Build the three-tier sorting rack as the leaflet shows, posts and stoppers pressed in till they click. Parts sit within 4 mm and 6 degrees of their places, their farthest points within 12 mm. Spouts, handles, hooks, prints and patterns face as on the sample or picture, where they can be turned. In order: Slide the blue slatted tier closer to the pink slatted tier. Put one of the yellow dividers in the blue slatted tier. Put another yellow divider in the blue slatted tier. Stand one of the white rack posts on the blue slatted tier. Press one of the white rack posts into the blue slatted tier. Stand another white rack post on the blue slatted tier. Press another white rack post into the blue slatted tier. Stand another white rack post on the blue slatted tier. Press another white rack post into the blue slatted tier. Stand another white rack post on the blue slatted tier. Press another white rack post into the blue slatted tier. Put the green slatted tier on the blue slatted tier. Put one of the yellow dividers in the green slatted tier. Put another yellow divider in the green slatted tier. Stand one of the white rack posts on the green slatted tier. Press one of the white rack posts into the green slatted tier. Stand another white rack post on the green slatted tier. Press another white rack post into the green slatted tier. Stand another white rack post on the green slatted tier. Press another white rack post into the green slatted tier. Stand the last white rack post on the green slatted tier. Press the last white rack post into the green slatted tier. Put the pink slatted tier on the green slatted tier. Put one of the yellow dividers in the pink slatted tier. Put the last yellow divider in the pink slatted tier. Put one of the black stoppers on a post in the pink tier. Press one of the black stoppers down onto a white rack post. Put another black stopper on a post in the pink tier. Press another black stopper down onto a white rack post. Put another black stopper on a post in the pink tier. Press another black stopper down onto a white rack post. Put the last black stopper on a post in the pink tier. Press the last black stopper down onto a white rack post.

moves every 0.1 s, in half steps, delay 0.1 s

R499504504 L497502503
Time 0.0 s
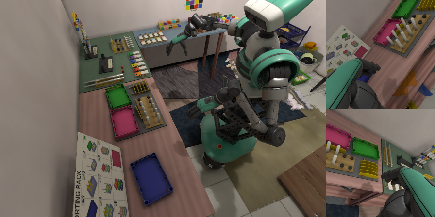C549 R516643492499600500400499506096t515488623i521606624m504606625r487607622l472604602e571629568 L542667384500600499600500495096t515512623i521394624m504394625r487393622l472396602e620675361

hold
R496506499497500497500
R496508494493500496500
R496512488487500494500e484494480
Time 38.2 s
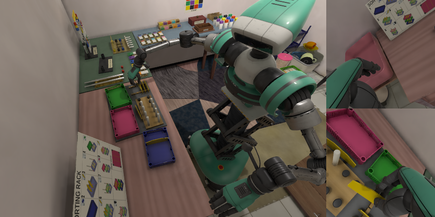C549 R446690474514598511418518445000t515540624i523554625m506554625r490542557l478542551e532634523 L549666288500600500594500534096t515512623i521394624m504394625r487393622l472396602e645658308

R539476397495468503500
R540488395494468504500
R538496394494468504500
R538500393495466503500
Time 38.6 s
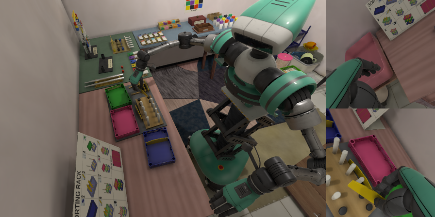C549 R454684453508599511432514428000t515540624i523554625m506554625r490542556l478542551e529636520 L549666288500600500594500534096t515512623i521394624m504394625r487393622l472396602e645658308

R538500393495466503500e473512461
R540500393495466503500t500508497e474510459
R540500395495468503500
R540500395493468502500
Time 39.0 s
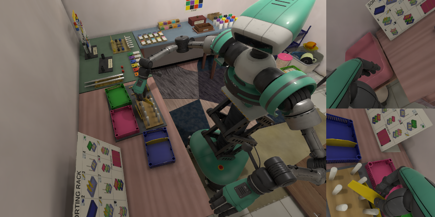C549 R461684430504600509451510413000t515540624i523554625m506554625r490542556l478542551e524638512 L549666288500600500594500534096t515512623i521394624m504394625r487393622l472396602e645658308

R538500394493468502500
R538502394493466502500
R538508394493466502500
R537518396493468502500e479516430
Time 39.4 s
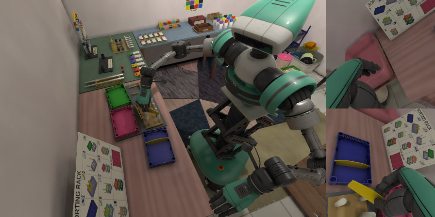C549 R469684408501600505473505404000t514540623i523554625m506554625r490542556l478542551e519642500 L549666288500600500594500534096t515512623i521394624m504394625r487393622l472396602e645658308

R536528398493470502500e484516427
R535536402493470502500t500507498m499495497e489520425
R537544403494470500500
R536546405494470500500
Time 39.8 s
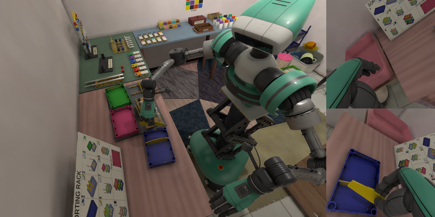C549 R476690387499600501496501400000t514540624i523554625m506553625r490542556l478542551e515646485 L549666288500600500594500534096t515512623i521394624m504394625r487393622l472396602e645658308

R534544406494470500500
R531546415496474501500
R525548431496478501500
R514542458497486501500
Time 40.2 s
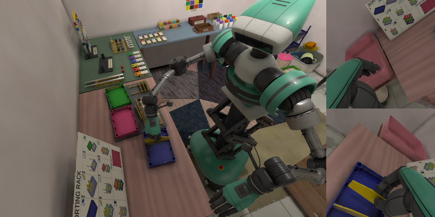C549 R484699368500600497517497401000t514540624i523554625m506553625r490542556l478542551e516651466 L549666288500600500594500534096t515512623i521394624m504394625r487393622l472396602e645658308

R506532483
R501516498
hold
hold
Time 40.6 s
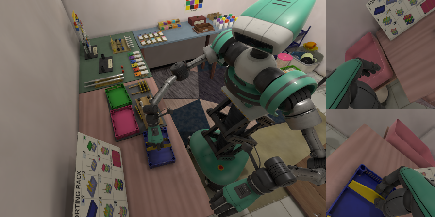C549 R485706362500600496523496403000t514540624i523554625m506553625r490542556l478542551e518654459 L549666288500600500594500534096t515512623i521394624m504394625r487393622l472396602e645658308

hold
R500500500494494500500
R498500499490490499500
R498502499492492497500
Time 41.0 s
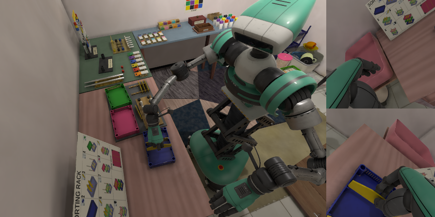C549 R485706362500600495524495403000t514540624i523554625m506553625r490542556l478542551e518654460 L549666288500600500594500534096t515512623i521394624m504394625r487393622l472396602e645658308

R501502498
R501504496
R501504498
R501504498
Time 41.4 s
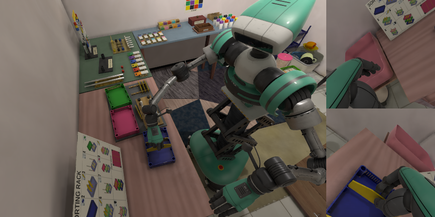C549 R485707361501600491527491404000t514540624i523554625m506553625r490542556l478542551e519655459 L549666288500600500594500534096t515512623i521394624m504394625r487393622l472396602e645658308

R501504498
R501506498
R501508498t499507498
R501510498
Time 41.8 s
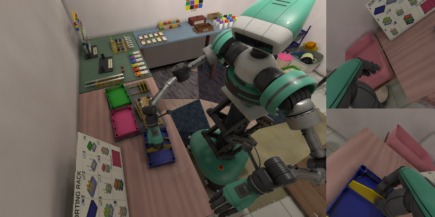C549 R485708361501600491527491404000t514539624i523554625m506553625r490542556l478542551e519655458 L549666288500600500594500534096t515512623i521394624m504394625r487393622l472396602e645658308

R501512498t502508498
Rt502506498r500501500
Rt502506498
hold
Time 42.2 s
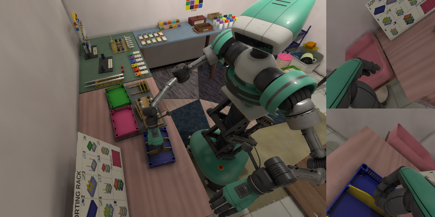C549 R485710361501600491527491404000t514543623i523552624m505551624r490543556l478542551e519656457 L549666288500600500594500534096t515512623i521394624m504394625r487393622l472396602e645658308

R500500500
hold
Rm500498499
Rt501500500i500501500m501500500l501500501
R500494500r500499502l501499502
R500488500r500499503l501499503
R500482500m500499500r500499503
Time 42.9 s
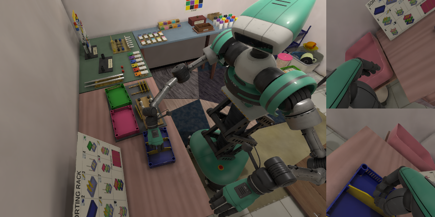C549 R485710360501600491527491404000t515542623i523553625m506552624r490543557l479541552e519656457 L549666288500600500594500534096t515512623i521394624m504394625r487393622l472396602e645658308

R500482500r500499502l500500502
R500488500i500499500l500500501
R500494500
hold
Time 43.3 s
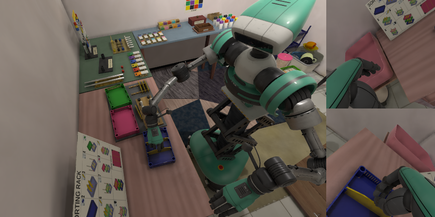C549 R485707360501600491527491404000t515542623i523553625m506552625r490541560l478541554e519655458 L549666288500600500594500534096t515512623i521394624m504394625r487393622l472396602e645658308

Rr500500501
hold
Rt500498500i500504501m500498499
Rt499485503i500518504m499491490
Rt499469504i499534504m498487473r500500502l500500501
Rt500454500i494542499m499492459r500498503l501499503
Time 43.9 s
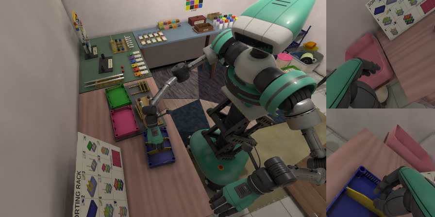C549 R485707360501600491527491404007t514533625i523565628m506545618r490541561l478541554e519655458 L549666288500600500594500534096t515512623i521394624m504394625r487393622l472396602e645658308

Ri493531496m501501464r500498504l500499504
Rt501476495i495519495l500499504
Ri497508497m501503493r500500502l500500502
Rm500501498
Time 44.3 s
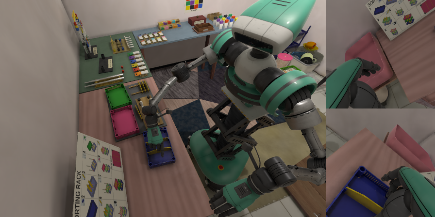C549 R485707360501600491527491404069t515489623i516605624m506543576r490539565l478539559e519655458 L549666288500600500594500534096t515512623i521394624m504394625r487393622l472396602e645658308

Rt500498500
Rm500500499
hold
R499494502t500511502i499489502
R499482502t500516502i499483502
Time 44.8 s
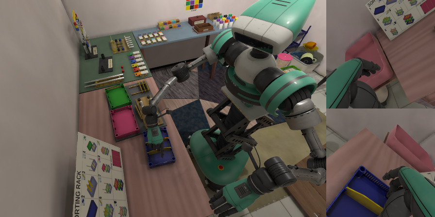C549 R485707360501600491527491404071t515488623i515605624m506543574r490540566l479539559e519655458 L549666288500600500594500534096t515512623i521394624m504394625r487393622l472396602e645658308

R496470513500506500500t500515501i500484501
R486464535502520501500t500510500i500489500
R478464558502530501500t500510500i500489500
R475470569503536499500t500512500i500488500
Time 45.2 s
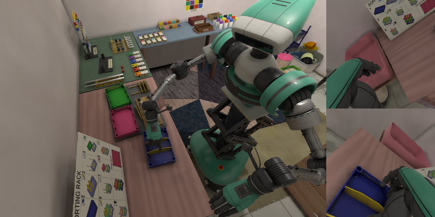C549 R483701365500600492519492402043t515506625i515585625m506543574r490540566l479539559e517654463 L549667287500600500594500534096t515512623i521394624m504394625r487393622l472396602e645658308

R474474571503538499500t500511500i500490500
R472476571503538499500t500508500i500495500e498484575
R472476571503538499500t500501499i500496499
R471476573503538499500i500499500
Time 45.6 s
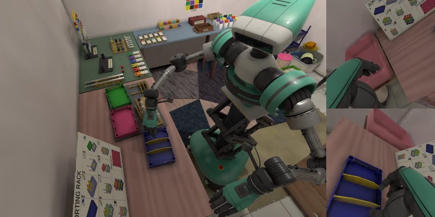C549 R478696380498600494492494401026t515518625i515575625m506543574r490540566l479539559e517652479 L549666288500600500594500534096t515512623i521394624m504394625r487393622l472396602e645658308

R472476571503538499500t500499500
R473478573505538497500t500505500i500496500m500500499
R474484571505538497500t500501500i500499500m500500501
R472488571503538499500t500502500i500501500m500500501
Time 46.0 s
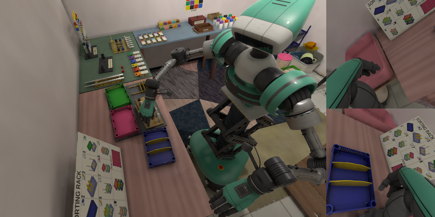C549 R472691395498600497465496406023t515519624i515572625m506543573r490540566l479539559e518649493 L549666288500600500594500534096t515512623i521394624m504394625r487393622l472396602e645658308

R472496571503538499500i500502500
R471500573503538499500
R472506571503538497500
R472510571503536497500e515486537
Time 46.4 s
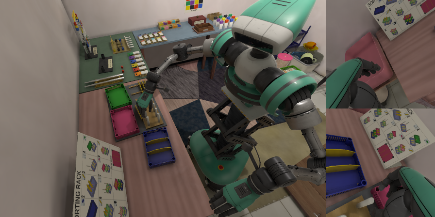C549 R466690410498600499441498419024t515520624i515574625m506543575r490540566l479539559e522647503 L549666288500600500594500534096t515512623i521394624m504394625r487393622l472396602e645658308

R476516557501530498500
R486522535500518500500
R496522513501508498500
R499512504
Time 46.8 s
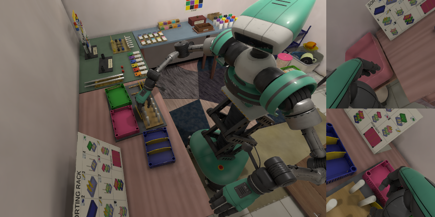C549 R462694420500600499427499431024t515520624i515574625m506543575r490540566l479539559e525645509 L549666288500600500594500534096t515512623i521394624m504394625r487393622l472396602e645658308

R500502500502500501500
hold
hold
R499508497t500505500i500495500
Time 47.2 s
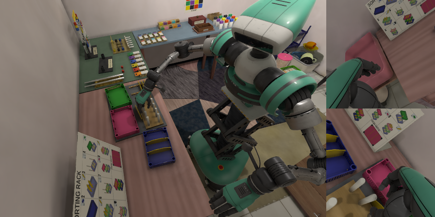C549 R462695420500600500427500432024t515520624i515574625m506543575r490540566l479539559e525646509 L549666288500600500594500534096t515512623i521394624m504394625r487393622l472396602e645658308

R497518495
R499524496t500505500i500495500
R501526496t500504500i500495500
R500522500t500504500i500495500
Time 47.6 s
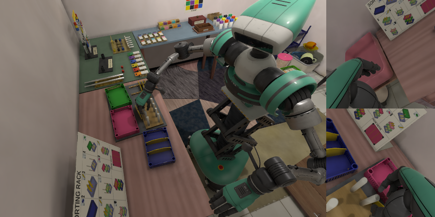C549 R462699419500600500427500432016t515525624i515569625m506543575r490540566l479539559e525647508 L549666288500600500594500534096t515512623i521394624m504394625r487393622l472396602e645658308

R500516500t500504500i500495500
R500508500t500504500i500495500
R500506500t500504500i500495500
Rt499504500i500494500
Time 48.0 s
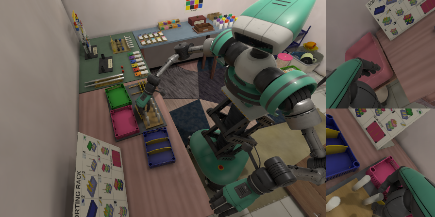C549 R462702419500600500427500432007t516531624i516562626m506543575r490540566l479539559e525648507 L549666288500600500594500534096t515512623i521394624m504394625r487393622l472396602e645658308

Rt499504500i500494500
Rt500502500i500498500
Rt501504498i501495498m500500499
Rt501509497i501491496m500500497r500501498l500500498
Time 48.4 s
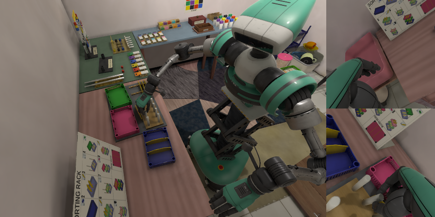C549 R462702419500600500427500432005t515532625i516559626m506543575r490540566l479539559e525648507 L549666288500600500594500534096t515512623i521394624m504394625r487393622l472396602e645658308

Rt501510497i502490496r500500497
Rt501510497m500500497l501500497
Rm500500497r500500497
R500498500m500500497r500500497l501501498
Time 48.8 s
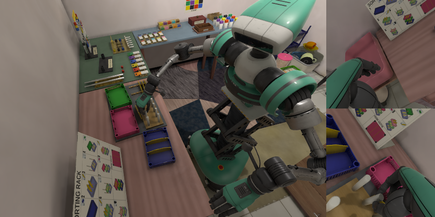C549 R462702419500600500427500432003t515533624i516558625m506544571r491540562l479540556e525648507 L549666288500600500594500534096t515512623i521394624m504394625r487393622l472396602e645658308

R500486500m500500497r500500497l500500498
R500468500
R500440500m500500497r500500497l500500498
R503416499
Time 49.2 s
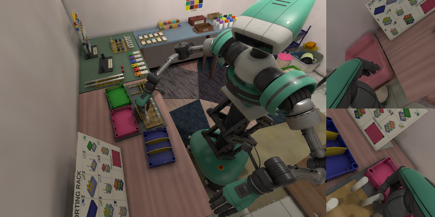C549 R462698419500600500427500432003t515533624i516558625m506544568r491540560l479540554e525647508 L549666288500600500594500534096t515512623i521394624m504394625r487393622l472396602e645658308

R502396494m500500497r499501498l500501498
R504392482500502500500e480466489
R508412450500504500500m500501497l500501499e470476463
R512444415500508500500r500501499l500501499e463490435
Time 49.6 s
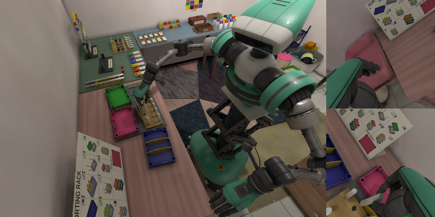C549 R463676415499600500426500433003t515533624i516558625m506544564r490541557l478541552e521641505 L549666288500600500594500534096t515512623i521394624m504394625r487393622l472396602e645658308

R515476393500510500500
R516498385500510500500
R517516386500510500500r500502499
R517526387500510500500
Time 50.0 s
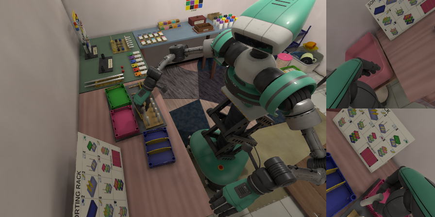C549 R465673395500600500422500437004t515533624i516558625m506545563r490541556l478542551e515641491 L549666288500600500594500534096t515512623i521394624m504394625r487393622l472396602e645658308

R517530387500510500500
R517530387499510502500e497504396
R517530387497510501500e505500396
R516530389497510501500e513498393
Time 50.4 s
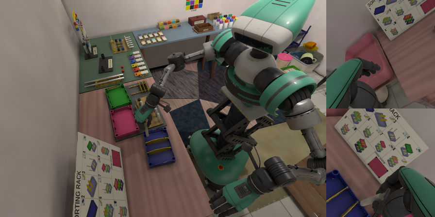C549 R469679372500600501418500443004t515533624i516558625m506545563r490543556l478542551e513644470 L549666288500600500594500534096t515512623i521394624m504394625r487393622l472396602e645658308

R516530389499512502500
R516530389499510502500
R514534397499508502500
R512538413499508502500e538478405
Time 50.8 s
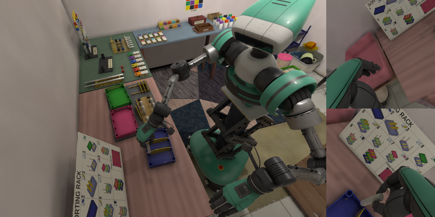C549 R472686349500600500414501449004t515533624i516558625m506545563r490543556l478542551e517643446 L549666288500600500594500534096t515512623i521394624m504394625r487393622l472396602e645658308

R507538448e524476441
R501530479t502510497e510486476
R496518499e501496496
hold
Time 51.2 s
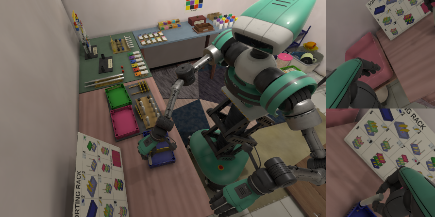C549 R473693339500600501412500452004t516533624i516558625m506545563r490543556l478542551e523639432 L549666287500600500594500534096t515512623i521394624m504394625r487393622l472396602e645658308

hold
R500500500
R500502500
R501506503
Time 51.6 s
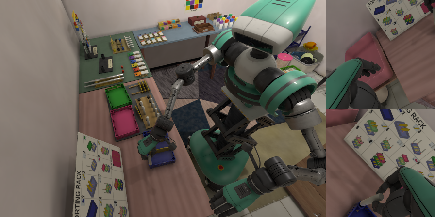C549 R473693339500600500412500452004t516533624i516558625m506545563r490543556l478542551e523639432 L549666288500600500594500534096t515512623i521394624m504394625r487393622l472396602e645658308

R501510504e497496501
R499510504e498492499
R497506501e499492497
R497506501
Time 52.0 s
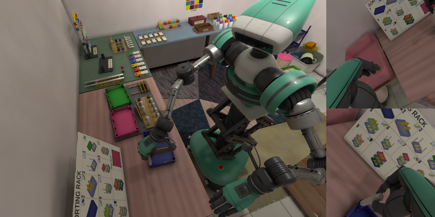C549 R473695340499600500412500452004t516533624i516558625m506545563r490543556l478542551e523638433 L549666288500600500594500534096t515512623i521394624m504394625r487393622l472396602e645658308

R497506501
R497506501
R497508501
R499510502
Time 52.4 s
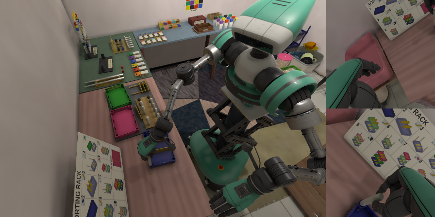C549 R472696340500600500412500452004t516533624i516558625m506545563r490543556l478542551e523639432 L549666288500600500594500534096t515512623i521394624m504394625r487393622l472396602e645658308

R500512500
R500510500
hold
hold
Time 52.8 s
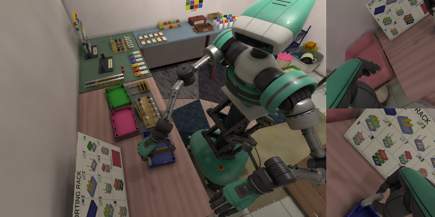C549 R472698340500600500412500452003t516533624i516558625m506545563r490543556l478542551e523639432 L549666288500600500594500534096t515512623i521394624m504394625r487393622l472396602e645658308

hold
R502494501
R504488499
R505482497
R505478497
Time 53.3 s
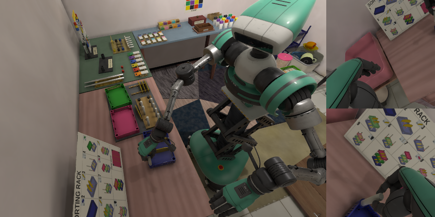C549 R473697340500600500412500452003t516533624i516558625m506545563r490543556l478542551e523639432 L549666288500600500594500534096t515512623i521394624m504394625r487393622l472396602e645658308

R504480499
R504484499
R503490499
hold
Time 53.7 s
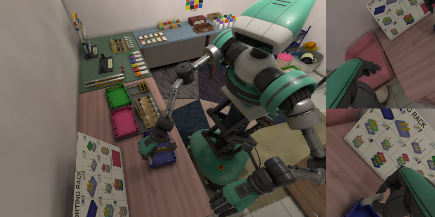C549 R474693340499600500412500452003t516533624i516558625m506545563r490543556l478542551e522638433 L549666288500600500594500534096t515512623i521394624m504394625r487393622l472396602e645658308

hold
hold
R494504500503502497500
R488508498504502493500
R490508499
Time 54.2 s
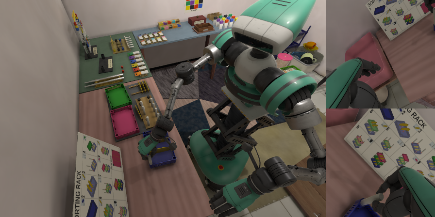C549 R473694340500600501412501452003t516533624i516558625m506545563r490543556l478542551e523637432 L549666288500600500594500534096t515512623i521394624m504394625r487393622l472396602e645658308

R494506500
R497506503
R497506503
R497506501
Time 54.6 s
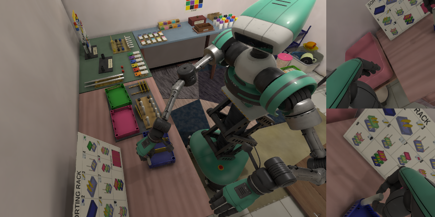C549 R472695340503600502412503453003t516533624i516558625m506545563r490543556l478542551e525638429 L549666288500600500594500534096t515512623i521394624m504394625r487393622l472396602e645658308

R498508499
R500510500
R499512502
R499508502
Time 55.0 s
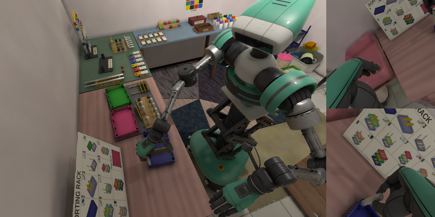C549 R471697340503600502412503453003t516533624i516558625m506545563r490543556l478542551e525638429 L549666288500600500594500534096t515512623i521394624m504394625r487393622l472396602e645658308

hold
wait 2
R502502501t500505499i500495499
Rt501500500i500500501
R500500500t500499500i500501500
